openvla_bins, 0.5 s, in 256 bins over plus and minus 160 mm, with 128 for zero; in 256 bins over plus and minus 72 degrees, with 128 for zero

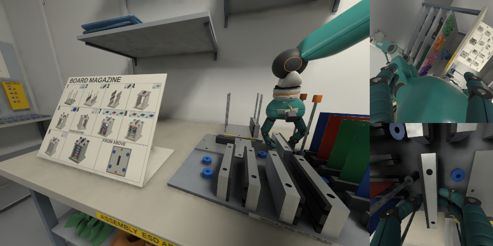R 311 64 399, 18 92 34, -90 2 43, 27, tips 0 -23 145, 12 22 146, -12 21 147. L -242 237 -310, 21 34 92, -25 -89 39, 126, tips 0 75 145, 12 -74 147, -12 -74 147. Base. Head -46 16. Camera 227, 0 -96 -28

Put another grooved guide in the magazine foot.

128 129 128 128 128 128 6 128 156 112 128 106 118 128 105 117 128 128 128 128 128 128 255 128 128 128 128 128 128 128 128 128 128 128 128 128 128
